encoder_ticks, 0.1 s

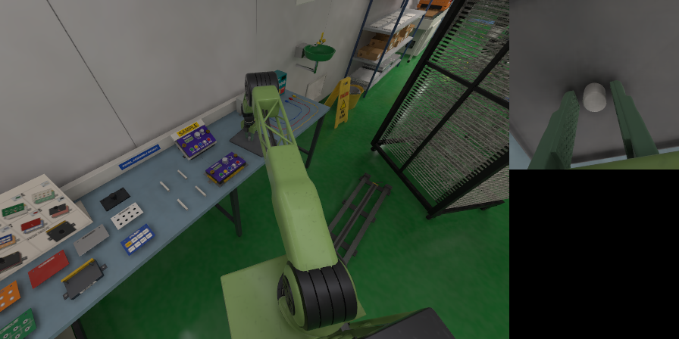R joints 7 73 64 0 43 46, 1076 -126 8, 1 0 -100, -80 -60 -1, 36. Torso joints 816. Base. Camera 15 171 934, 63 -20 -75, -30 -95 0
2129,2877,2776,2048,2533,2570,36,816,0,0,2048

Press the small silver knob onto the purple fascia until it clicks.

2129,2877,2777,2048,2533,2570,36,816,0,0,2048
